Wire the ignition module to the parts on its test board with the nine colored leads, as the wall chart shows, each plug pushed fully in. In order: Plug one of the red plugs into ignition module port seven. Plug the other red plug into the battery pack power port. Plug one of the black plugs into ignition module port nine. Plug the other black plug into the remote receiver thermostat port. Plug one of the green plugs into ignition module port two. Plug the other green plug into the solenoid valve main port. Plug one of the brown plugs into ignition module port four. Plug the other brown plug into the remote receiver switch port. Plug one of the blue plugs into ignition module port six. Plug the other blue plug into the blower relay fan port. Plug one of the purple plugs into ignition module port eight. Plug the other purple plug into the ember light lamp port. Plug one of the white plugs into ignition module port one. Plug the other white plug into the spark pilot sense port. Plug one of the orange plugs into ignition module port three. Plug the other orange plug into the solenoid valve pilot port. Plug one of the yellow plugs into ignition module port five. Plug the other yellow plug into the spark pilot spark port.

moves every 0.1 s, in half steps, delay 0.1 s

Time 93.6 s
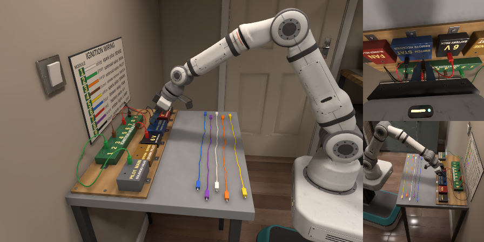C527 R463612460444582508486500401011e574522427

R501510498
R501508498
R500510500499500497500
R500518500498500495500
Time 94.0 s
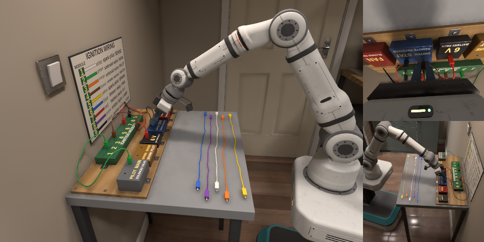C527 R463614460443582508486500401011e574523427

R500528500498500495500
R500534500498500493500
R500544500
R500548500497500490500
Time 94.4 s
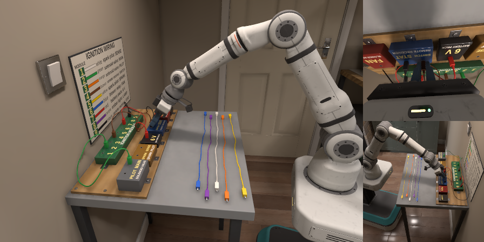C527 R463616460444583507486500401011e572524428

R500554500498500489500
R500556500
R500552500
R500528500498500493500
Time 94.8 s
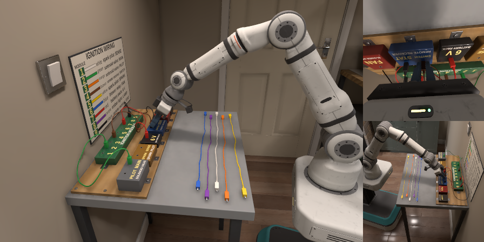C527 R463616460444582508486500401011e572524428

R502504501499500497500
R502498501498500499500
hold
hold
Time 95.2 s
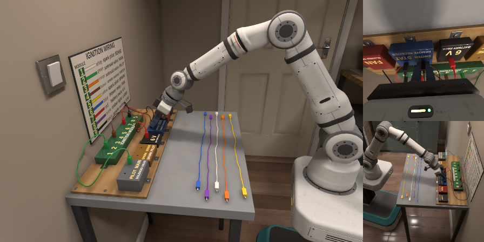C527 R463616460443582508487500401011e573523428

R502498501501500498511
hold
R502498501500500500500
hold
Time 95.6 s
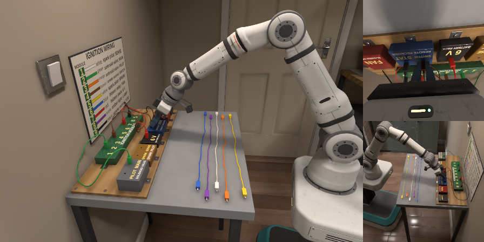C527 R463616460444582508487500401014e573523428

hold
hold
R510486497500502500500
R521468495497504497500
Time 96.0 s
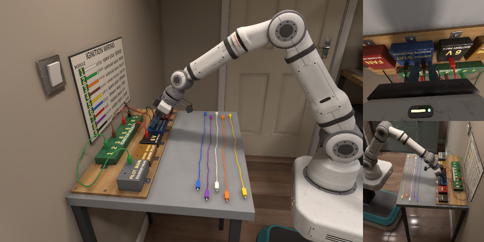C527 R464616460444582508486500401022e573523428

R538446490488510491500
R548432486480518486500
R557428474470526478500
R557432461462532471500
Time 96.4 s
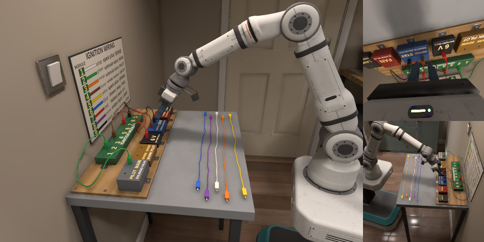C527 R472603457451587504476490403022e580519425

R556446446459536468500
R555458433457538465500
R550472422457538465500
R546484417457536467500
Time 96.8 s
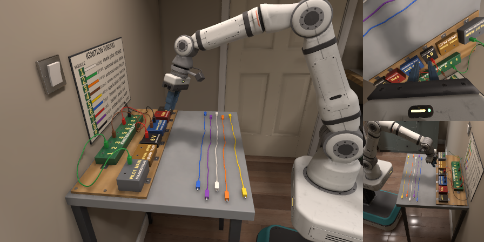C527 R485592445471595486446472420022e586516423

R543498413457536467500
R543508413457538467500
R540518415455538466500
R539524416455538466500
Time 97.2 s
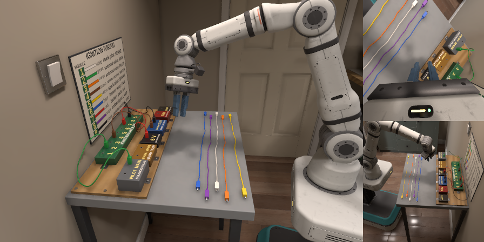C527 R494592427487592462420468449022e587515421

R536534420457538467500
R535540423456538469500
R533544427456538469500
R531546428456536469500
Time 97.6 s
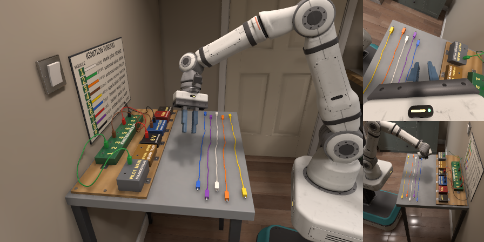C527 R502600410493577437404478485022e586515421

R527550433462532471500
R521554437469528476500
R513552447480518484500
R507546458490508492500
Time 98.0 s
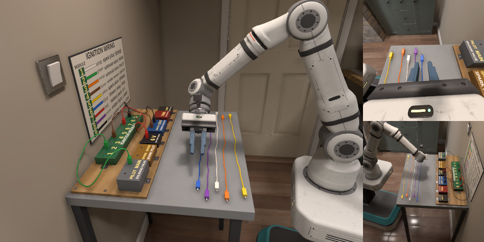C527 R507611395490560420401498511022e582517422

R502532471494504498500
R502520484
R500510494
R499504497
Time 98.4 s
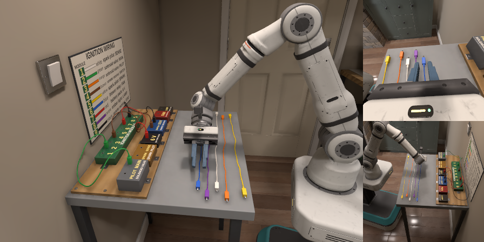C527 R508618390489557419401500513022e578519421

hold
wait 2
R500502494
R499506485
R497512473
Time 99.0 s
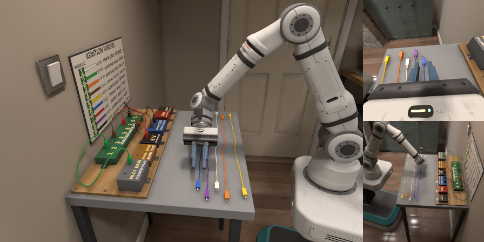C527 R508618389489557419401500513022e578519421

R497518467
R497522469500502500500
R496524477
R497524486
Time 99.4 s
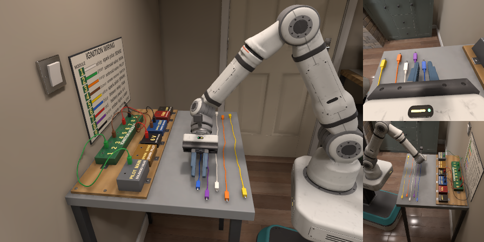C527 R507622383489557419401500514022e575520418

R500522494
R501516498
R501510498
hold
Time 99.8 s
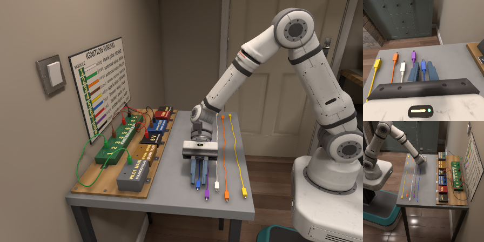C527 R507626381489557419401500514022e572522418

hold
R501504498502500501479
hold
hold
hold
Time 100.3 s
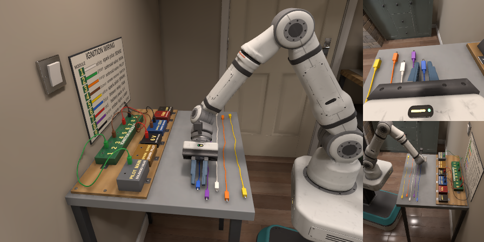C527 R507626381489557419401500514017e572522418

hold
hold
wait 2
R497486503504498501500
R498466506507496505500
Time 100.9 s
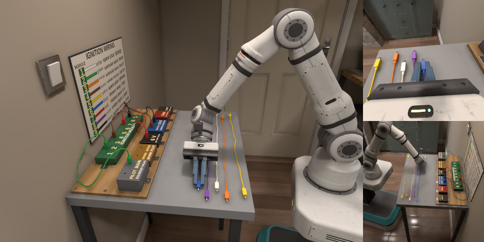C527 R507626381489557419401500514011e572522418

R500434511513488511500
R498410518520482516500
R489402530528476521500
R478404541533470525500
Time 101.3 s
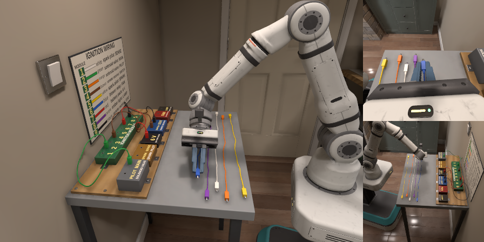C527 R506614383490564424400492506011e582517416

R460418558535468526500
R442438570535468526500
R428458580537468526500
R422472584538468529500
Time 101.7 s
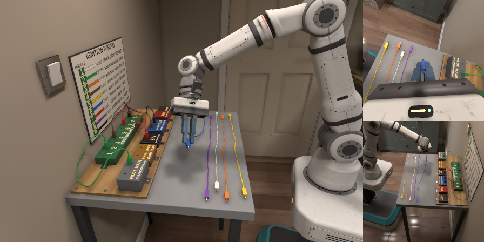C527 R498596395492580441406475478011e587514415

R417482587538466529500
R416486590538466529500
R413486592538468529500
R414486590538468531500
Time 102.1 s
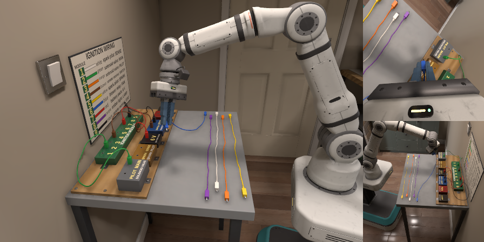C527 R480591415486592463422467447011e578519418

R414488590538466531500
R413488592538466529500
R413486592540466530500
R414490590539466532500
